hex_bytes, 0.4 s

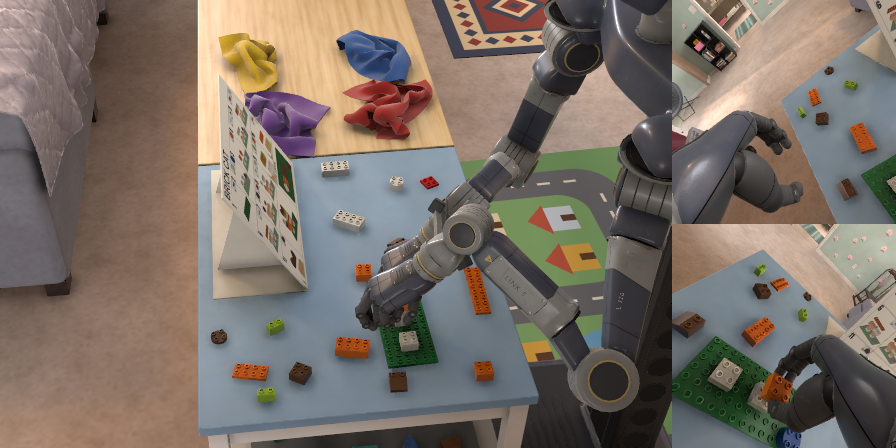R 111 1310 1256, 0 100 1, -99 0 -15, 26, tips 15 26 124, 24 66 125, 6 66 125, -10 43 56, -22 41 51. L 78 1175 1079, 0 100 0, 99 0 10, 43, tips 15 -18 124, 24 -76 125, 6 -76 125, -10 -40 66, -22 -39 60. Base. Camera 2138, -1 66 75, 100 1 0

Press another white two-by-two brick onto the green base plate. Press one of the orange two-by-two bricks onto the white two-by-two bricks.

8157F586B800800800E2C8008008008008008008008008008008008008008008008038047FD8008008008B8800800800800800800800800800800800800800800800800800800
